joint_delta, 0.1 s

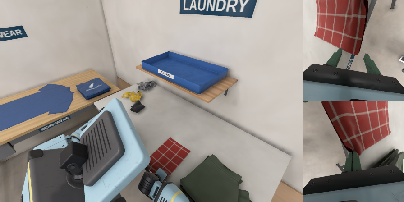R joints 121 33 -98 135 -134 84 12, 459 -73 20, 57 16 -80, 81 1 58, 2. L joints 122 29 -98 139 49 -95 28, 424 78 27, 58 -5 -81, -81 -14 -57, 66. Torso joints 320. Base. Camera 192 -381 860, 47 65 -59, 79 -61 -6

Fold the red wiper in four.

R498499498496502497498499 L488502488494478508498501 B500500500
